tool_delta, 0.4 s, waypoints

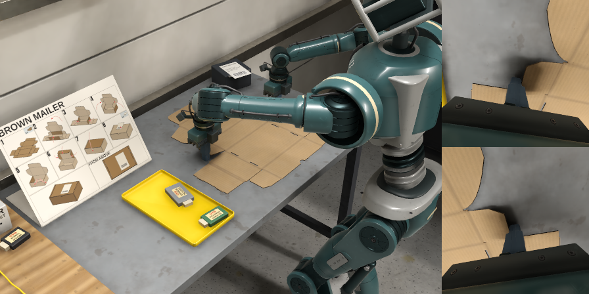R 192 1106 1771, -1 100 0, 66 1 75, 0. L -62 1106 1479, 1 100 0, 66 -1 75, 0. Base. Camera 1120, -1 59 81, 100 1 0

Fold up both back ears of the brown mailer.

R500480478529501499501 L499519477470500500500 B500500500
